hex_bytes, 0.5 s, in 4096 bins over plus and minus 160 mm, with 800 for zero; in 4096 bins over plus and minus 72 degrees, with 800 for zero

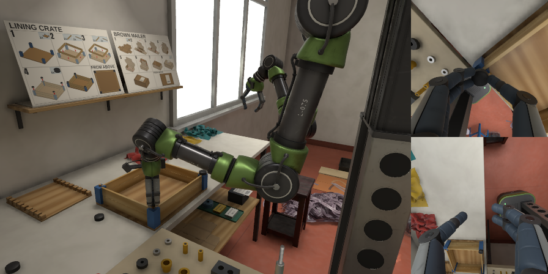R 239 264 1318, -7 100 4, 87 8 -49, 44, tips 0 -31 146, 12 30 146, -12 30 146. L -157 445 730, 1 100 -6, -23 6 97, 21, tips 0 22 144, 12 -16 146, -12 -17 146. Base. Camera 553, 1 31 95, 100 -2 0

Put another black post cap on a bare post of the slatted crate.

800800800800800800A688008008008008008008008008008107FB8C0800800800F2A800800800800800800800800800800800800
